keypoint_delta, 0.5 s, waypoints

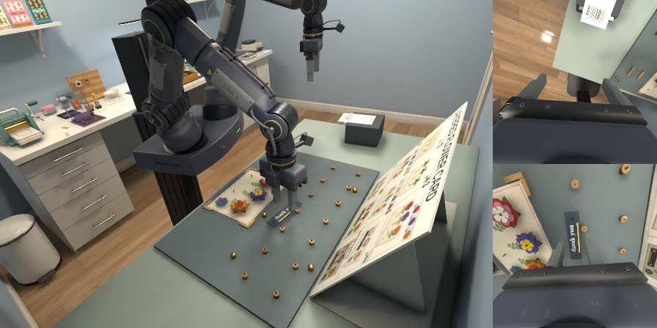R 38 473 549, 0 100 0, 69 0 -73, 40. L 211 294 1045, 0 100 0, -36 0 -93, 110. Base. Camera 522, -7 53 84, 99 13 0

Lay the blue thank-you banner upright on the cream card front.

R499528501501501500500501499 L500500500 B500500500
